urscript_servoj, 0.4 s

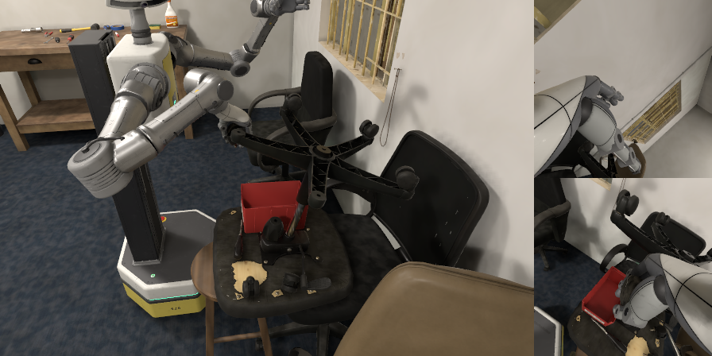R joints -23 82 42 137 -86 76 -146, 332 -331 1018, -15 18 -97, 98 14 -12, 13, tips 16 35 133, 24 64 134, 6 65 133, -11 70 131. L joints 55 38 -6 105 -93 47 -109, 574 39 1348, -14 -99 2, -97 14 -21, 104, tips 9 10 133, 25 -112 135, 7 -113 135, -11 -113 131. Torso joints 668. Camera 304 -1291 1545, 11 81 -58, 99 -14 0
servoj([-0.4047, 1.4385, 0.7305, 2.3933, -1.4996, 1.3296, -2.5455]) # right
rq_move(223) # right
set_thumb([0.016, 0.035, 0.133]) # right
set_index([0.024, 0.064, 0.134]) # right
set_middle([0.006, 0.065, 0.133]) # right
set_ring([-0.011, 0.070, 0.131]) # right
servoj([0.9632, 0.6641, -0.0975, 1.8245, -1.6215, 0.8227, -1.9090]) # left
rq_move(0) # left
set_thumb([0.009, 0.010, 0.133]) # left
set_index([0.025, -0.112, 0.135]) # left
set_middle([0.007, -0.113, 0.135]) # left
set_ring([-0.011, -0.113, 0.131]) # left
set_torso([0.668])

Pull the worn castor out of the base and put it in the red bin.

servoj([-0.4022, 1.3278, 0.3951, 2.4686, -1.8769, 1.1313, -2.5851]) # right
rq_move(255) # right
set_thumb([0.012, 0.038, 0.132]) # right
set_middle([0.006, 0.064, 0.133]) # right
set_ring([-0.011, 0.068, 0.130]) # right
servoj([0.9600, 0.6625, -0.0980, 1.8247, -1.6221, 0.8208, -1.9120]) # left
set_torso([0.669])
